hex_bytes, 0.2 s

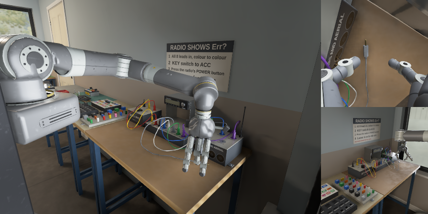R 167 406 635, 0 100 0, -37 0 -93, 63, tips 0 -44 170, 30 124 157, 0 42 172, -30 125 157. Base. Camera 1323, 0 29 96, 100 -1 0

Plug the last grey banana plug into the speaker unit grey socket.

7F37FA80880080080095C800800800800800800800800800800800800800800800
